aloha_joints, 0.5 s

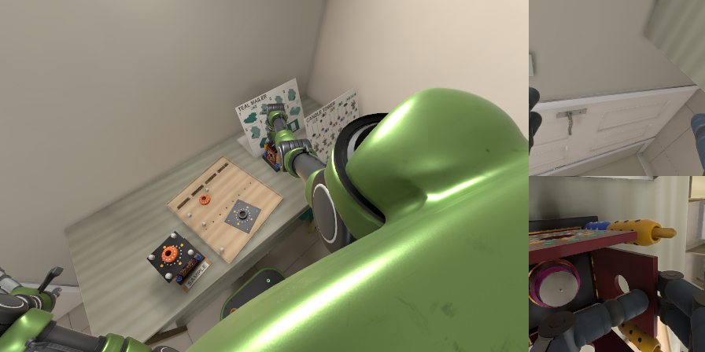R joints 31 44 37 2 -77 149, 537 -545 93, -59 0 -81, -81 1 59, 0, tips 0 15 130, 12 27 148, -12 27 148. L joints 25 0 130 0 -109 -1, 524 426 301, 80 37 -47, -43 -20 -88, 126, tips 0 75 145, 12 -74 147, -12 -74 147. Torso joints 689. Base. Head -40 57. Camera 88 -45 901, 41 -34 -84, -64 -77 0
[0.441, 0.002, 2.276, 0.006, -1.896, -0.009, 1.00, 0.000, 0.075, 0.145, 0.012, -0.074, 0.147, -0.012, -0.074, 0.147, 0.547, 0.771, 0.637, 0.026, -1.347, 2.599, 0.00, 0.000, 0.015, 0.130, 0.012, 0.027, 0.148, -0.012, 0.027, 0.148, 0.689, 0.000, 0.000, 0.000, -0.690, 1.000]

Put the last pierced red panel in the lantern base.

[0.441, 0.002, 2.276, 0.006, -1.896, -0.009, 1.00, 0.000, 0.075, 0.145, 0.012, -0.074, 0.147, -0.012, -0.074, 0.147, 0.547, 0.771, 0.638, 0.027, -1.348, 2.599, 0.10, 0.000, 0.002, 0.140, 0.012, 0.034, 0.148, -0.012, 0.033, 0.148, 0.689, 0.000, 0.000, 0.000, -0.687, 0.997]
